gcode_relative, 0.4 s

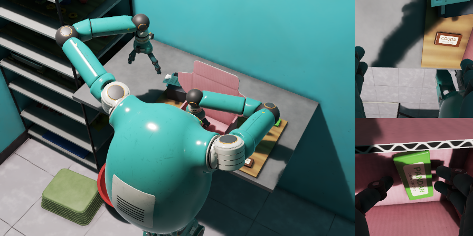R 340 48 860, 24 7 -97, -2 100 7, 57, tips 0 -37 145, 12 38 147, -12 36 146. L 370 338 1055, 1 0 -100, 0 -100 0, 126, tips 0 75 145, 12 -74 147, -12 -74 147. Base. Camera -797 -548 2354, 56 35 -75, 52 -85 0

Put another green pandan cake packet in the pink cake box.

T1 G91 G1 X0.0 Y-0.1 Z14.4 A0.0 B0.0 C0.0 S58.3
T1 M100 (middle) 0.0 -3.2 0.0
